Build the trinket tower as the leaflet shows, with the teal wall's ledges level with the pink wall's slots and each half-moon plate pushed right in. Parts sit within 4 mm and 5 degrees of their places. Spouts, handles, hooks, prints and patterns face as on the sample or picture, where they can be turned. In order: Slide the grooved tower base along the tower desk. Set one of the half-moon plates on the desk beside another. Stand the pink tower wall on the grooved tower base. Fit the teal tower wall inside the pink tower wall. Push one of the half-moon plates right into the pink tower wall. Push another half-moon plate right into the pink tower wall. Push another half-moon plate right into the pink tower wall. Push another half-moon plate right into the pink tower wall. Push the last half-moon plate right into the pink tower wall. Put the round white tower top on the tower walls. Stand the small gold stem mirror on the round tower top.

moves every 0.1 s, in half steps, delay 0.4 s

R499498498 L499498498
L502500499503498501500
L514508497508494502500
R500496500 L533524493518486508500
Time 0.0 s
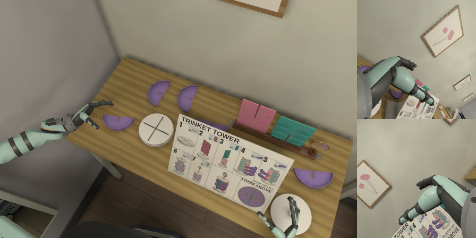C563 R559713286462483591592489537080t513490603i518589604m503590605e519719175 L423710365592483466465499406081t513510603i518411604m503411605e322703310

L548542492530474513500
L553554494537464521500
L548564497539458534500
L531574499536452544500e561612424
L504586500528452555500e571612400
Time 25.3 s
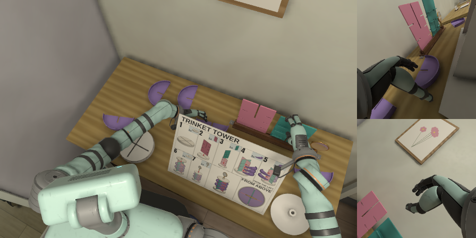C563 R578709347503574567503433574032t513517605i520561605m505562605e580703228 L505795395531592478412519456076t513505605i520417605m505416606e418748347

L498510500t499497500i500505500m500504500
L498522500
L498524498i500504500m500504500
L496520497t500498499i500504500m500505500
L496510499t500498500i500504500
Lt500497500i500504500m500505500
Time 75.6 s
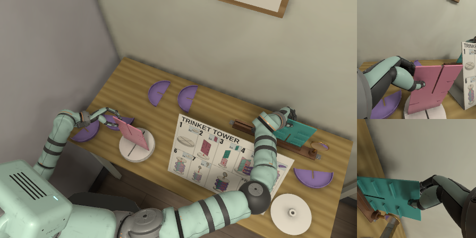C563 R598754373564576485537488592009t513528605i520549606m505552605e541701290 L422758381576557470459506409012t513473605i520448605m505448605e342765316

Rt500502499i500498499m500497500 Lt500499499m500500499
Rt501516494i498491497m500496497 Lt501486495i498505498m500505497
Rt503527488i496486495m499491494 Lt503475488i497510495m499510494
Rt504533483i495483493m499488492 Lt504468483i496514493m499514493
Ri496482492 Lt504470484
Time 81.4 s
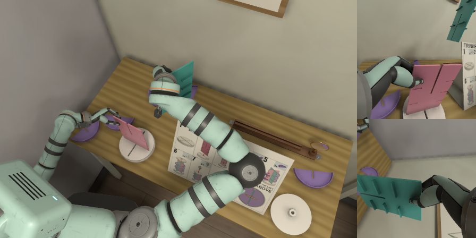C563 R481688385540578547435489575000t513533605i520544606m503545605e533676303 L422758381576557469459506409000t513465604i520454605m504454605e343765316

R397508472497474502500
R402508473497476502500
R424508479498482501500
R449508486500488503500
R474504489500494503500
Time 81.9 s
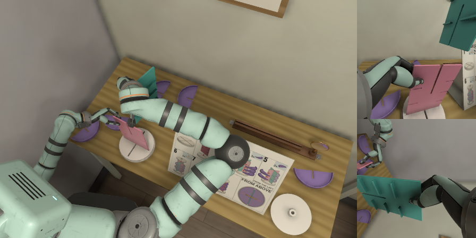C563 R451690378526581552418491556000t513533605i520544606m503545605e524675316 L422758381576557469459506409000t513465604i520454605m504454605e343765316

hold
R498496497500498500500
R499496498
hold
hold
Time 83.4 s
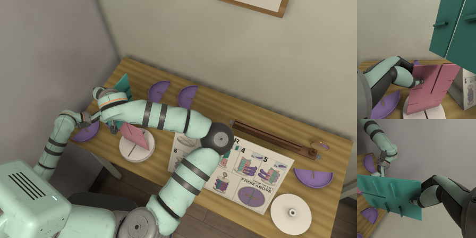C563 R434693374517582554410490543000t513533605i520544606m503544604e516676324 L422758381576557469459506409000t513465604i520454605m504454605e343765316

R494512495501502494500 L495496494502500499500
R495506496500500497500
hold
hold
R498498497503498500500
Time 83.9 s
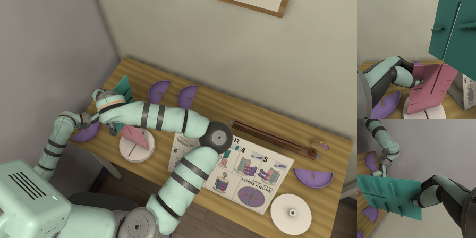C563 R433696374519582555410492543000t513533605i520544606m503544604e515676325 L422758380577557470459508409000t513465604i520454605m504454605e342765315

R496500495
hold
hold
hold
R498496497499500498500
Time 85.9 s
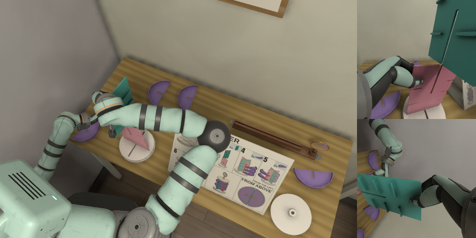C563 R432699373522581555410495543000t513533605i520544606m503544604e515677326 L421758380577557470459508409000t513465604i520454605m504454605e342766314

R499510498
R499512498
hold
hold
hold
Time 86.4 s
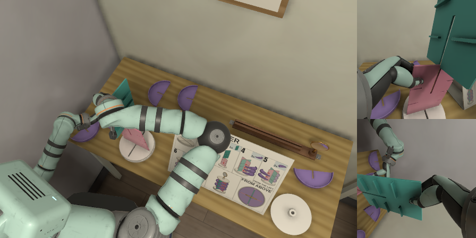C563 R432701373522580556410495543000t512533605i520544606m503544604e515678326 L421758380577557471459508409000t513465604i520454605m504454605e342766314

R503514500498502501500
R504528502
R501536502498502501500
R500540500498500501500
R499540498
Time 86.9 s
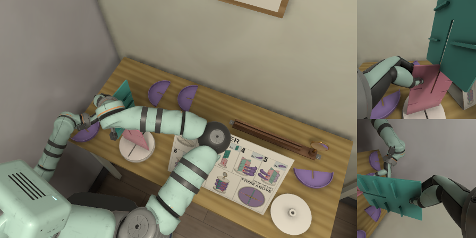C563 R432702373522580555410495543000t512533605i520544606m503544604e515679327 L422758380577557470459508409000t513465604i520454605m504454605e342766314

R498542497
R498542497
R498542497
R498540497
R498536497
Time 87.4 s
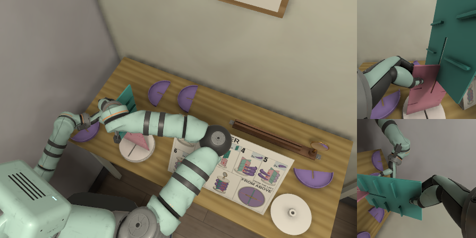C563 R433711374521581554410494544000t512533605i520544606m503544604e516685327 L422758380577557470459508409000t513465604i520454605m504454605e342766314

R499522498
R500510497
hold
hold
R499500498
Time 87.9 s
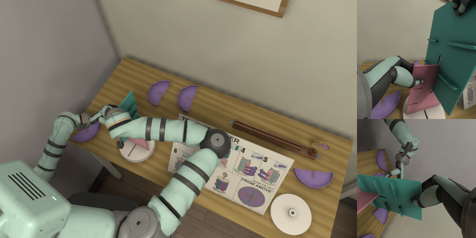C563 R433721374521581554410494544000t512533605i520544606m503544604e516693327 L421758380577557471459508409000t513465604i520454605m504454605e342766314

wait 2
R498504497
R496508495502502499500
R496510495
R498510497
R500512497
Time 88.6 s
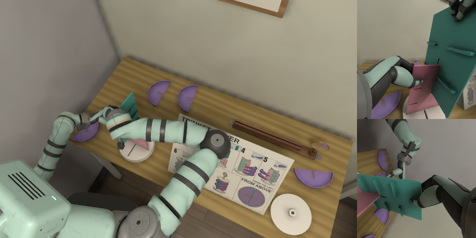C563 R433723374521581554410494544000t512533605i520544606m503544604e516693327 L421758380577557471459508409000t513465604i520454605m504454605e342766314

R500514497
R500514497
R500512497
R500512497
hold
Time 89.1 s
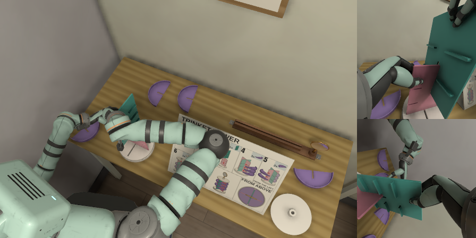C563 R432725373522581555411494545000t512533605i520544606m503544604e516695327 L421758380577557471459508409000t513465604i520454605m504454605e342766314

hold
hold
hold
R498508491502500496500
R496516485506500495500
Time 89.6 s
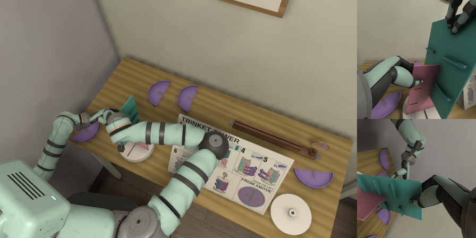C563 R432728373522581555411494545000t512533605i520544606m503544604e516697327 L421758380577557471459508409000t513465604i520454605m504454605e342765314

R494524485506500495500
R495530486505500496500
R498534487505500496500 L505498496
R499538488505500496500
R500542493
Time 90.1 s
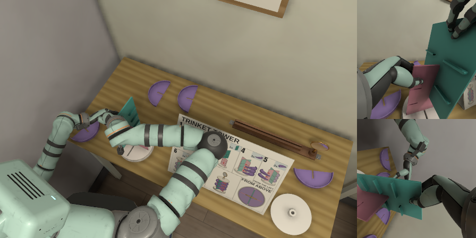C563 R431730372524579557411495544000t512533605i520544606m503544604e515699328 L421758380577557471459508409000t512465604i520454605m504454605e342765314

R501542494502500499500
R502542496
R502540496
R503538498
R502532499
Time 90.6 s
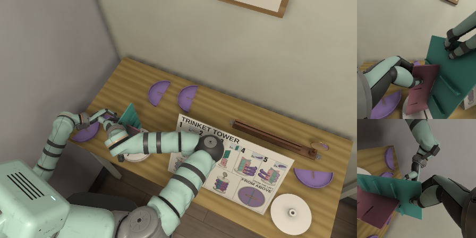C563 R430740370526575560410496544000t512533605i520544606m503544604e513706328 L421758380577557471459508409000t513465604i520454605m504454605e342765314

R500520497
hold
hold
hold
R503504498
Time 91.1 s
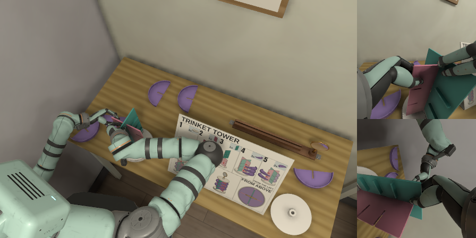C563 R430749370526575560410496544000t512533605i520544606m503544604e513714327 L421758380577557471459508409000t513465604i520454605m504454605e342765314

R502508496
R502510496
R503512498
R503510498
R503512498
R503512498
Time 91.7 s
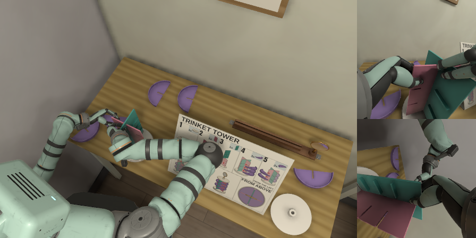C563 R430750370526575560410496544000t512533605i520544606m503544604e513715326 L421758380577557471459508409000t513465604i520454605m504454605e342765314

R502514499
R502514499
R502512496
R502516496
R502520499
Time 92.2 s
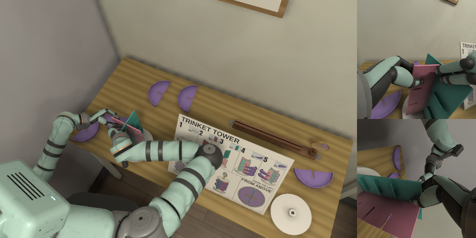C563 R430753369526575561410496544000t512533605i520544606m503544604e513717325 L421758380577557471459508409000t513465604i520454605m504454605e342765314

R503522498
R502496499500500500500 L502498499
hold
R502500499498500501500
hold
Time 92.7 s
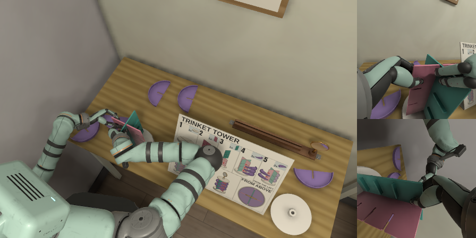C563 R430754369526574561410495544000t510533604i519544606m503544604e513719325 L421758380577557471459509409000t513465604i520454605m504454605e342765314

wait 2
Rt507529485i496484492m501488493 Lt505473485i497514493
R500502497t503515495i498492497m501494497 Lt502486495i498507498m500507497
R500502497497500500500t499500500i499500500m499500500 Lt499500500i499500500m500500501
Rt500499500i500501500m499501500 Lt500501500i499499500m500499500
R502500499t500499500i500502500m499502500 L500498500t500501500i500498500m500498500
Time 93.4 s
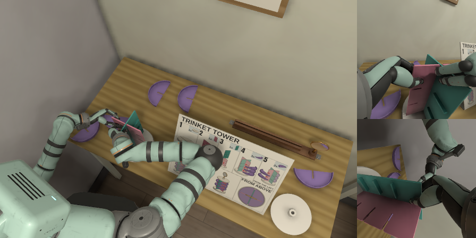C563 R430754370526575561410495544000t512533605i520544606m503544604e513718325 L421758380577557471459508409000t513465604i520454605m504454605e342765315

Rt501498500i500502500m499502500 Lt500501499i500498499m500498499
Rt501497500i500503500m499503500 L500498497t500502500i500497500m500497500
Rt501491499i501511500m500510500 Lt500510499i500492500m500491500
Rt501490499i500512499m501513500 Lt500513499i500491500m501490500
Rm502509500 Lt500509500m501493500
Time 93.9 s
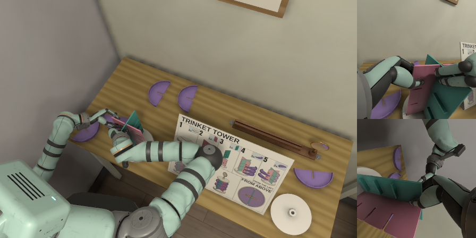C563 R430754370526575560410496544003t511531605i520546606m503546605e513718325 L421758380577557470459508409003t513468605i520452606m504453605e342765315

Rt500496500m502504501
hold
hold
Rm501500500
R500496497 L499496498
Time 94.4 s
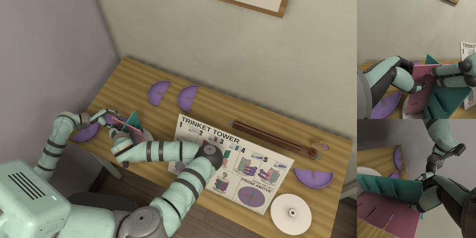C563 R430754370526576560410496544024t513521604i520557605m503558605e513718325 L421758380577557470459508409023t513479604i520443605m505443605e342765314

hold
R500494500
R497486492 L491490502
R493476480 L478480507
R488468474 L467474510
R488468474 L462472513
R493476480 L459470516503500500500
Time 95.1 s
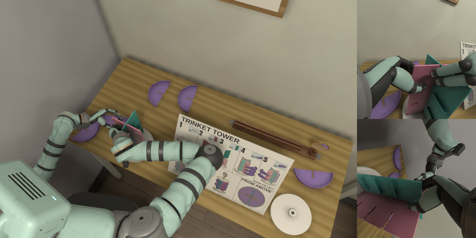C563 R430754370526576560410496544026t512520604i519559605m505559605e513718325 L421758380577557470459508409025t513480605i520442605m505442605e342765315

L455470516506498501500
L457476520510498503500e480490507
L463488520518496507500
L471502522524494509500
L478514521528494511500
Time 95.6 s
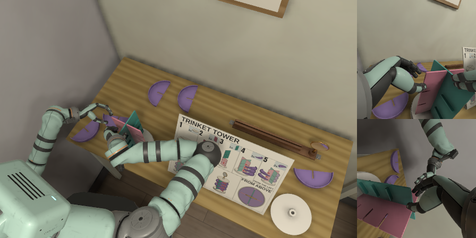C563 R428747364526576560410496544026t512520604i519559605m505559605e511716327 L412752384577557471459509409025t513480605i520442605m505442605e335762318

L484524519531494514500
L490530517533496518500
L492532516528498521500
L491534514524498525500
L491538512519500528500e506502498
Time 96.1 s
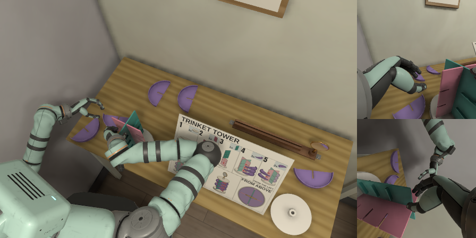C563 R428747364526576560410496544026t512520604i519559605m505559605e511715327 L403751390574566485462523410025t513480605i520442605m505442605e332762318

L492542509514504532500e504500505
L492546506511506534500e500496507
L491552504509506536500e500496507
L489558506509506536500
L491566504511506534500
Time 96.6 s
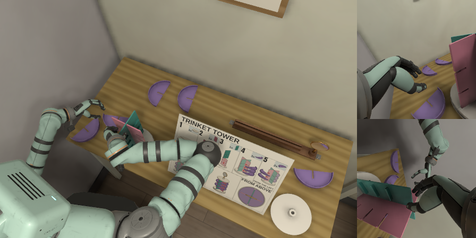C563 R428747364526576560410496544026t512520604i519559605m505559605e511715327 L399763396555583505455535418025t513480605i520442605m505442605e334764315

L492574503511508532500
L492582503509508528500
L494572502507504520500
L497554500504502512500
L499532498
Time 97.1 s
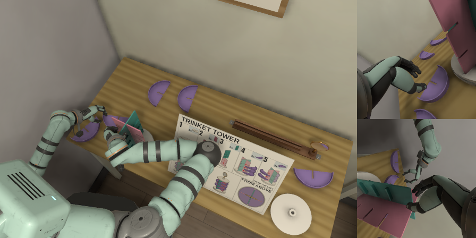C563 R428747364526576560410496544026t512520604i519559605m505559605e511715327 L396781398526596512440526424025t513480605i520442605m505442605e334763316

L500510497
L500500497
hold
hold
hold
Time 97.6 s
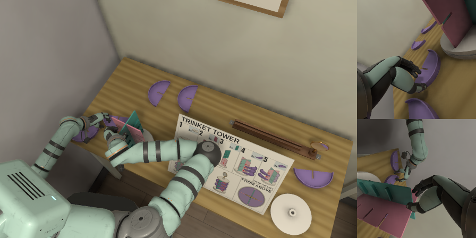C563 R428747364526576560410496544026t512520604i519559605m505559605e511715327 L394797399514598515434520427025t513480605i520442605m505442605e335764314

hold
hold
L502496499
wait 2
L500498497t500498500
L500508497t500494500i500505500m500505500
L500520497
L500524497503500500500t500495500i500505500m500505500
L500522497t500495500i500505500m500505500
L499512498t500495500i500505500m500505500
Lt500495500i500505500m500505500
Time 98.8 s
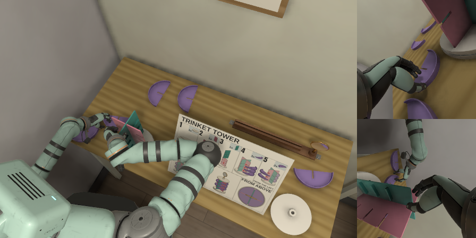C563 R428747364526576560410496544026t512520604i519559605m505559605e511715327 L395798399514598515435520427022t513478605i520443605m505443605e335764314

Lt500495500i500505500m500505500
Lt500495500i500505500m500505500
Lt500495500i500506500m500505500
Lt500494498i499503499m500502499
Lt501483492i498507496m500507495
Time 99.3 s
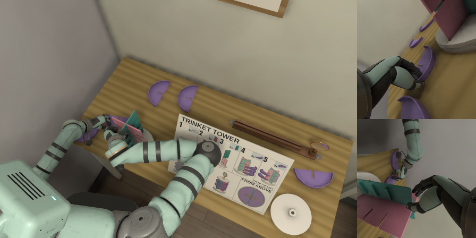C563 R428747364526576560410496544026t512520604i519559605m505559605e511715327 L395803399514598516434521427007t513470605i520451605m505451605e336765313

Lt503473485i496512493m499512492
Lt504471484i496514493m499513492
Lm498514492
Lt504474486i499515493
Li502517492m500512493
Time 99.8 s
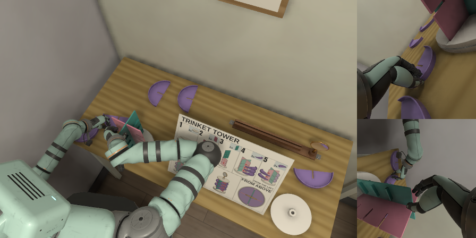C563 R428747364526576560410496544026t512520604i519559605m505559605e511715327 L394802399514598516435521427000t513466605i520455606m505455605e336765313

Lm500510494
Lt502473485i497515493
Lt503473485m501512493
hold
hold
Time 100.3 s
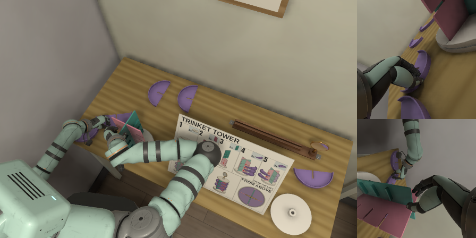C563 R428747364526576560410496544026t512520604i519559605m505559605e511715327 L394803399514598516435521427000t514465604i520454605m505457604e336765313

hold
Lt502473485
hold
hold
hold
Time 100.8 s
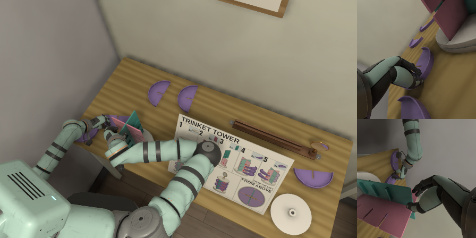C563 R428747364526576560410496544026t512520604i519559605m505559605e511715327 L394803399514598516435521427000t514465604i521455605m504456605e336765313

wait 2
L500478497
L500456497
L503434498500498500500e503498508
L505418496497494500500e510498510
L508422494497486500500
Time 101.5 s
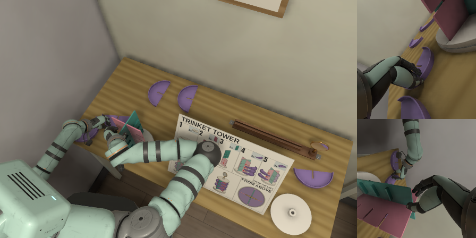C563 R428747364526576560410496544026t512520604i519559605m505559605e511715327 L394802399514598516435521427000t514465604i521455605m504456605e336765313

L512438493497480500500
L516458491496474498500
L516476488496468498500e528508494
L518500487500464500500e516506491
L519524486504464502500e506506488
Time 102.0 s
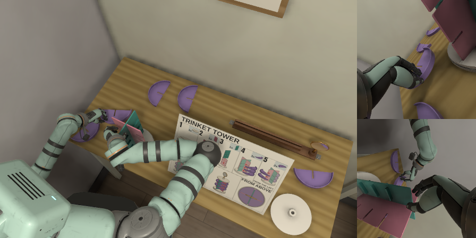C563 R428747364526576560410496544026t512520604i519559605m505559605e511715327 L396784399513598516440520422000t514465604i521455605m504456605e337765315

L516548485505468504500e500506487
L513566488505474504500e505508484
L508568491504484502500e507508482
L504560495503492500500e497502492
L499544496e491498502
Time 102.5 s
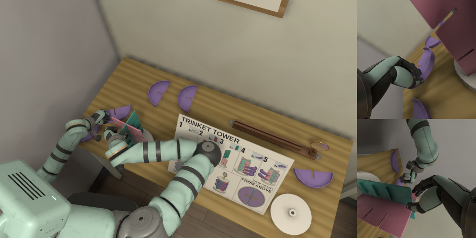C563 R428747364526576560410496544026t512520604i519559605m505559605e511715327 L400785396507598518467520408000t514465604i521455605m504456605e343766312

L498528497
L499512498
hold
hold
R498474507 Lt503479490i497511495m500510495
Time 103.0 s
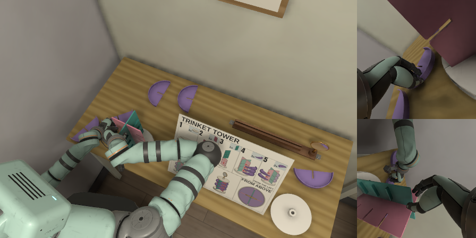C563 R428747364526576560410496544026t512520604i519559605m505559605e511715327 L402801395503598521477521405000t514465604i521455605m504456605e343768310

R498446517498500501500 Lt501493497i499504498m500503498
R494424525 Lt500501500i500499500m500499500
R488410527498502501500
R476412521 Lt500501500i500498500m500498500
R466426511 L499492498t500502500i500497500m500498500
